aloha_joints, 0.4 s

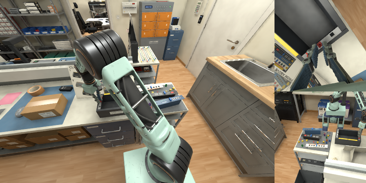R joints -40 38 -7 87 5 55 -30, 487 314 124, 0 0 -100, -87 49 -1, 15. Torso joints 398. Base. Camera -2 118 675, 67 -14 -72, -21 -98 0
[-0.692, 0.662, -0.127, 1.524, 0.089, 0.959, -0.515, 0.11, 0.398, 0.000, 0.000, 0.000]

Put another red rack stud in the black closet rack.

[-0.681, 0.605, -0.135, 1.542, 0.086, 0.997, -0.507, 0.17, 0.398, 0.000, 0.000, 0.000]
